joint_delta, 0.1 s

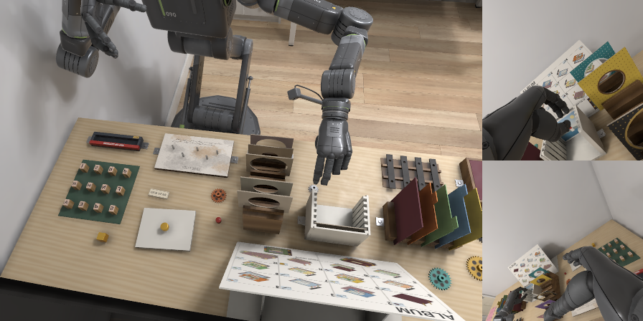R joints 79 4 -22 124 44 -111 119, 426 28 402, 21 93 -32, 93 -29 -22, 96, tips 15 -12 123, 21 106 124, 4 106 125, -13 107 122, -28 104 102. L joints 45 79 -28 94 62 -41 20, 574 518 168, 47 5 -88, -88 -6 -47, 11, tips 16 -37 124, 24 -64 126, 6 -63 126, -10 -40 66, -22 -39 60. Torso joints 245. Base. Camera 947 431 860, -47 -14 -87, -23 97 -3

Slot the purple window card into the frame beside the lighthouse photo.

Rt500500500 L456572513629451485651502t500504501i500502500m500501500r500500501l500500500 B500500500
